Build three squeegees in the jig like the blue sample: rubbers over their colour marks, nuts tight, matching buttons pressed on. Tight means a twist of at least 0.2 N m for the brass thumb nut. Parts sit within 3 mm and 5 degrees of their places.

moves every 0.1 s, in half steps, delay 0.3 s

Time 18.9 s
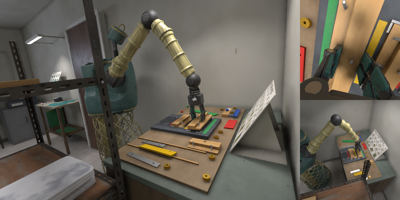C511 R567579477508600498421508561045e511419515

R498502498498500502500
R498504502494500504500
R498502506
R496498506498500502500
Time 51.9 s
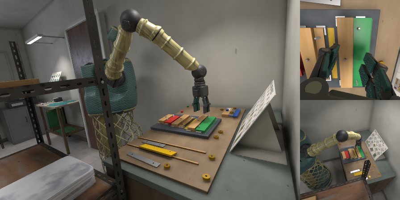C511 R573567486500600500545500411058e488423482

R479498620502586500500
R479498620500586502500e537460634
R482512608502576502500e536478620
R487538583502560500500e544502595
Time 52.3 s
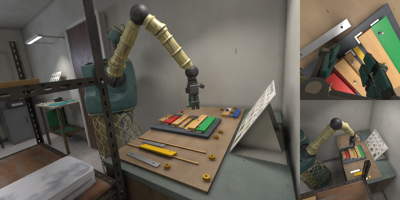C511 R569567513500600500481500402058e500410512

R492552551502538500500
R498548520502516500500
R498532504
R498512500
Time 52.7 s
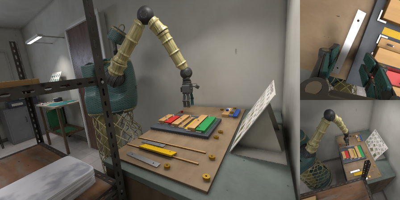C511 R566572534500600500434499424058e509409533

hold
hold
hold
hold
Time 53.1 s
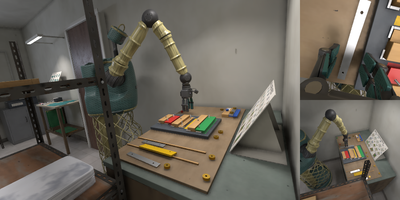C511 R565578535500600500432500427058e512412534

hold
R502500500
hold
R500500500
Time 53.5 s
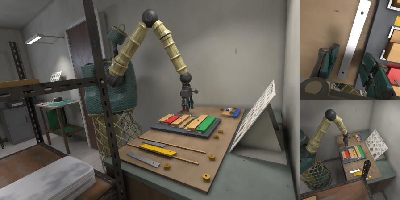C511 R565578535500600501432500427058e512412533

hold
hold
R502516500500500500476
R502534500
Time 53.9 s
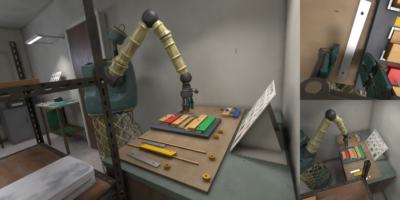C511 R566578535500600501432500427058e512412533

R502546500
R500546500
R500536500
R498524500
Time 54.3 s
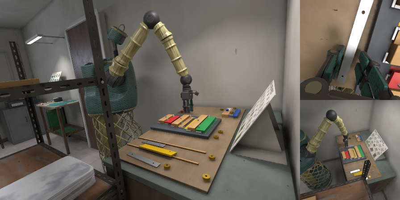C511 R566584535499600501432500427034e517416533

R498514500
hold
hold
R500498502498500500466
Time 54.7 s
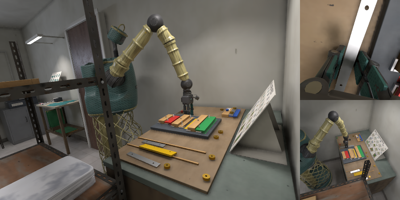C511 R566591535499600501432500427034e521421534

hold
R500500502500500500500
R500500500
hold
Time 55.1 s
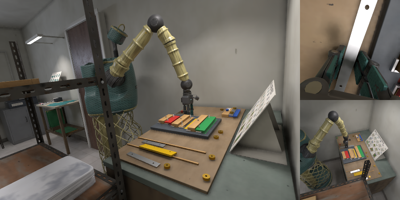C511 R566591535499600500432499427026e521421535

hold
R500496500
R500480500
R500458500
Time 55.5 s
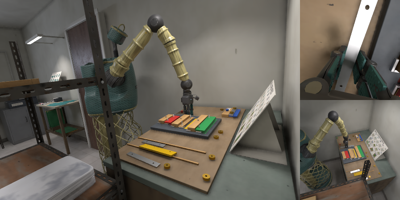C511 R566591535500600500432500427026e521421535

R498432500500502500500
R500412494500506500500
R505412465500524500500e440450481
R511428433500544502500
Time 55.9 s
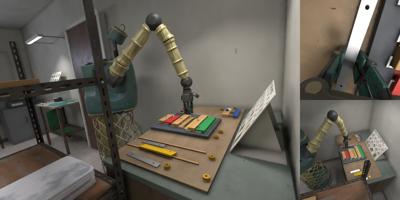C511 R566582535500600500431500427026e515415534

R517460410500558502500
R518488402500566500500
R518498400500568500500
R518498398498568500500
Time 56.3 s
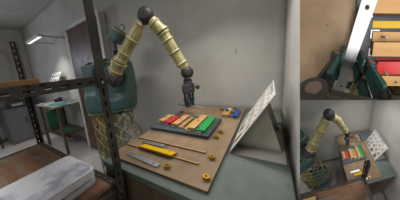C511 R568567522499600501413499451026e505407530

R518500398498568500500
R518500398498568500500e519524484
R518500398498570500500e521524484
R516502400498568500500e525528488
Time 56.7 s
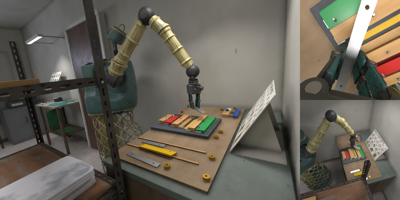C511 R571567499499600501400499501026e508411526

R515514415498558500500e529534488
R513528433498546500500
R507534461498528498500
R503532486498510498500
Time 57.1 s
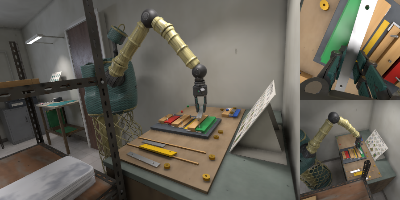C511 R575568478499600501413498549026e513417522

R498518498
R498504504
hold
hold
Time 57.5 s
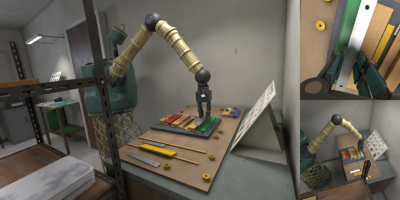C511 R576575472499600501420499560026e517423519

R502502502
R504504504500502500500
hold
R500498504
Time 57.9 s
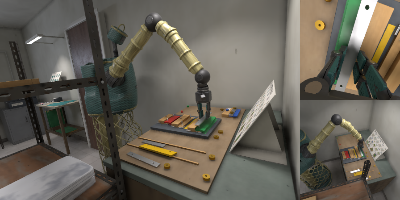C511 R576575473499600501420499560026e517423519

hold
R500498502
hold
R502500500
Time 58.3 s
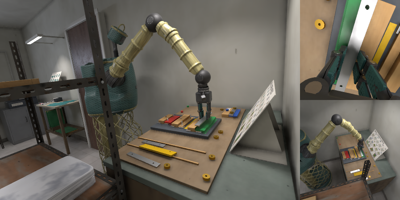C511 R576576473500600500421499561026e518423520

R502500502
R502502502
R500502502
R500504500
R500504500
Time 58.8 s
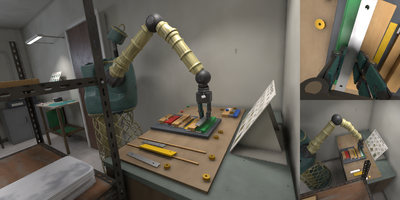C511 R577576473499600501421499561026e518424520

R500506500
R500510500
R500496502
hold
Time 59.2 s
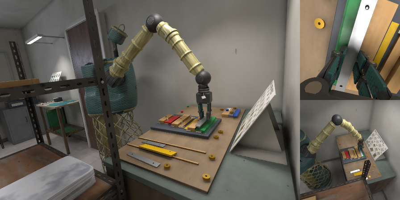C511 R577577473500600501420499560026e518424519

hold
hold
hold
hold
